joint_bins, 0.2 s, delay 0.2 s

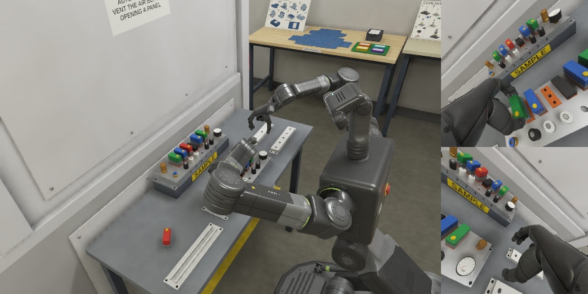R joints 128 59 -108 118 76 -71 62, 494 -233 140, 0 1 -100, 100 1 0, 64, tips 15 7 124, 24 86 125, 6 87 125, -10 40 66, -21 39 60. L joints 128 34 -116 118 70 -67 89, 490 100 94, 1 0 -100, -100 0 -1, 49, tips 15 -15 124, 24 -79 125, 6 -79 125, -10 -43 56, -22 -42 51. Torso joints 211. Base. Camera -56 893 970, 46 -66 -60, -84 -53 -6

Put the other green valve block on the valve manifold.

128 128 128 128 128 128 128 171 128 128 128 128 128 128 128 128 128 128 128 128 128 128 128 128 128 128 128 128 128 128 92 128 128 128 128 128 128 128 128 128 128 128 128 128 128 128 128 128 128 128
